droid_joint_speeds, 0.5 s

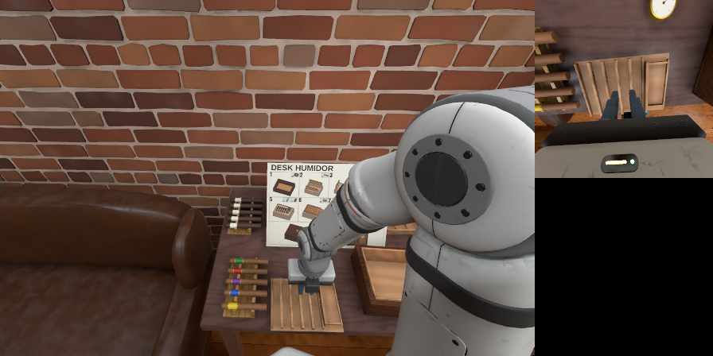R joints -32 12 145 0 23 16, 312 155 67, -1 0 -100, 27 -96 0, 19. Torso joints 445. Base. Camera 5 175 707, 74 22 -64, 29 -96 0

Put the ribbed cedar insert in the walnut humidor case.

[-0.08, 0.21, 0.02, 0.00, -0.23, 0.08, 0.83, 0.000, 0.000, 0.000, 0.000]
